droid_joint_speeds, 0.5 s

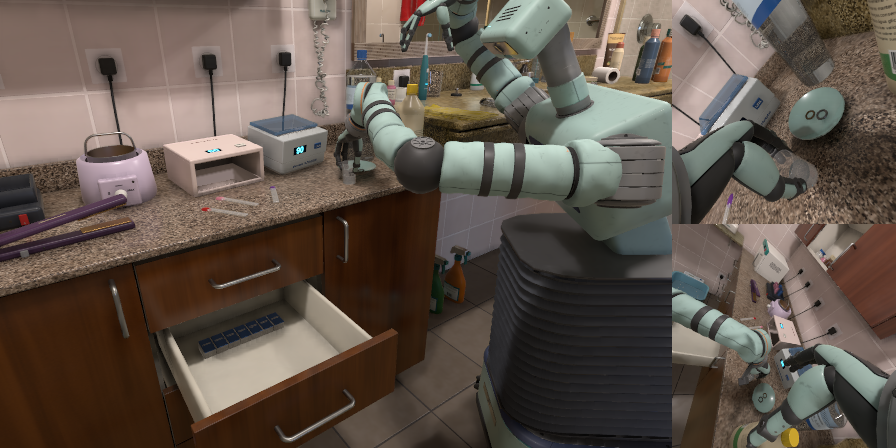R joints 161 71 -66 109 -128 141 -159, 457 -129 646, 0 0 -100, 100 0 0, 81, tips 13 -10 103, 18 89 104, 3 90 105. L joints 116 24 -59 77 92 -84 52, 629 -146 363, 0 0 -100, -64 77 0, 30, tips 13 -15 105, 18 -58 105, 4 -59 105. Torso joints 22. Camera 561 899 673, 9 -91 -41, -100 -10 -1

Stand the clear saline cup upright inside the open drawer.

[0.00, 0.00, 0.00, 0.00, 0.00, 0.00, 0.00, 0.00, 0.000, 0.000, 0.000, 0.000, 0.000, 0.000, 0.000, 0.000, 0.000, 0.08, 0.11, 0.04, 0.08, 0.14, -0.12, 0.09, 0.81, 0.001, -0.002, -0.001, 0.000, 0.000, 0.000, 0.000, 0.000, 0.000, 0.000]
